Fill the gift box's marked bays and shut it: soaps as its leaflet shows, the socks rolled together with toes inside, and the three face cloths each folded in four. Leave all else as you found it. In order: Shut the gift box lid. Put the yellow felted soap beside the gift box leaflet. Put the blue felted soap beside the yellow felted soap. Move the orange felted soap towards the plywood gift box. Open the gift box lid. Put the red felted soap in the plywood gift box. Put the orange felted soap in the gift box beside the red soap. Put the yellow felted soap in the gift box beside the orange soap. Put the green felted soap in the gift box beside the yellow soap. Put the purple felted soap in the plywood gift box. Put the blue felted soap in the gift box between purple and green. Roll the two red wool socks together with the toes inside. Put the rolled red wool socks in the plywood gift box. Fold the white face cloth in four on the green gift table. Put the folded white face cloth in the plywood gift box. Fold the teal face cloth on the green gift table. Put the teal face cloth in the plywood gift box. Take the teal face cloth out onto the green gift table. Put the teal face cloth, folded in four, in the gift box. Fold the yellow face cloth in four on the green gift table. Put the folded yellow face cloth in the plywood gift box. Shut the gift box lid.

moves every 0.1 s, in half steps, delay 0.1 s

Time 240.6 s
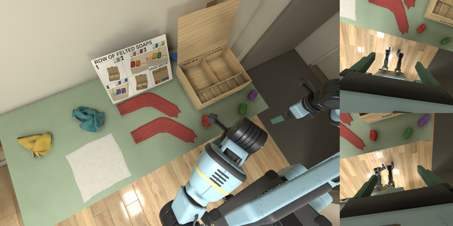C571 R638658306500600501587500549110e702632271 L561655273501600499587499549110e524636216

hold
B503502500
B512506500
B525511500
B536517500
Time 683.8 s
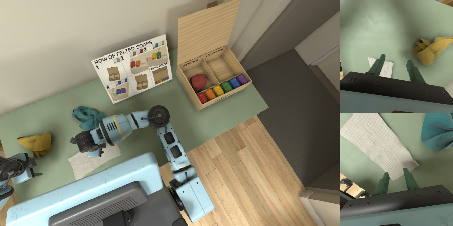C571 R437735278500600500497500600040e508685306 L370727253500600500451500587060e351692181

R484510492501536502500 L487494499
R484508492500536500500 L496498500
R483510490500536500497
R483508490500536500500
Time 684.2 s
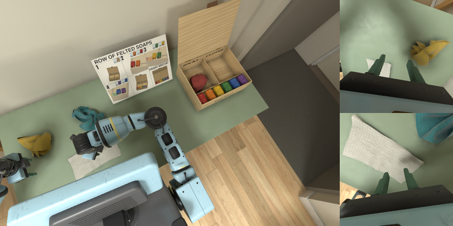C571 R434737276500600500521500598040e504685305 L366725253500600500451500587060e351691180

R485508489500534500500
R483510490500536500500
R483510490500536500500
R485510489500536500500e485496489
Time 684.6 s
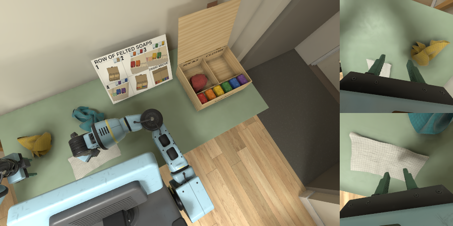C571 R430739274500600500547500588037e501686303 L366725252500600500451500587060e351692180

R484508492500536500500
R483508490500534500500
R485510489500534500500
R485508489500534500500
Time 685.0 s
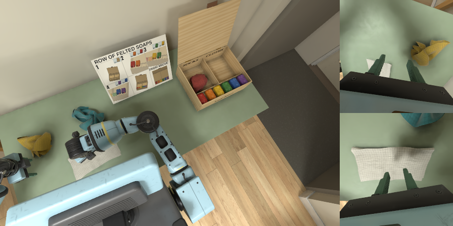C571 R426741271500600500570500572037e497686300 L366725252500600500451500587060e351691180

R486508493500528500500
R490504496503518501500
R497502497503508501500
R500500500500502500500
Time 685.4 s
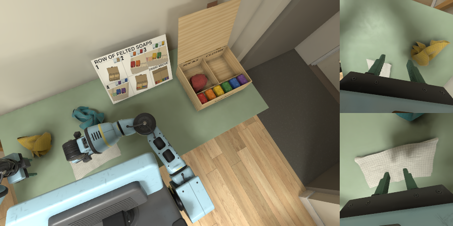C571 R423742270500600500584500554037e494687298 L366725252500600500451500587060e351691180

hold
R500500500
R500504500
R500526500
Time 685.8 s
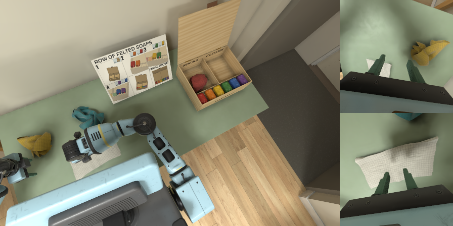C571 R423743269500600500586500552037e494687298 L366725252500600500451500587060e351691180

R502550499
R501560497e498526501
R501556497
R502538499
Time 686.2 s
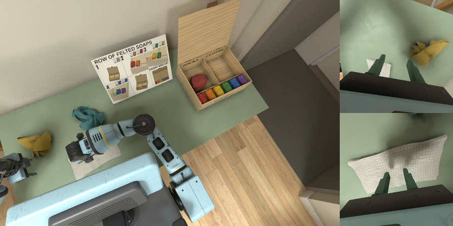C571 R423752269500600500586500552037e494691298 L366725252500600500451500587060e351691180

R500518500
R498508501
R500506500
hold
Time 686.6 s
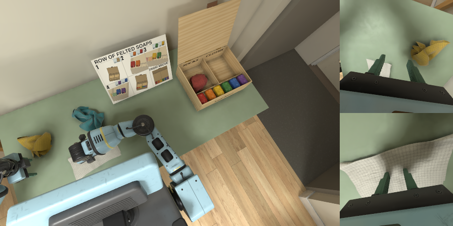C571 R423757269500600500586500552037e493694298 L366725252500600500451500587060e351691180

hold
R500506500500500500497
hold
hold
R500506500499500498497
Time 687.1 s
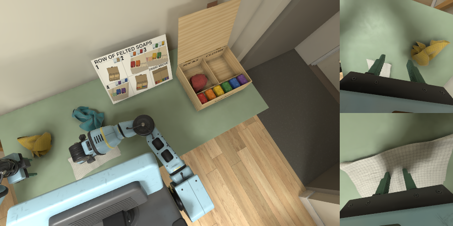C571 R422757269499600500586500552034e494694298 L366725252500600500451500587060e351691180

hold
R503506501500500500497
hold
R500506500500500500497
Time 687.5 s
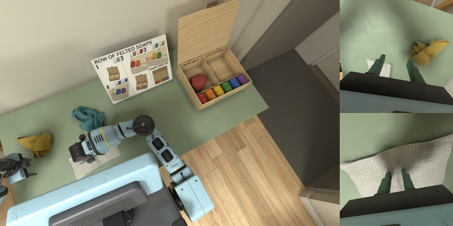C571 R422757269500600500585500552029e494694299 L366725252500600500451500587060e351691180

hold
R502506499499500498497
hold
R500506500500500500497
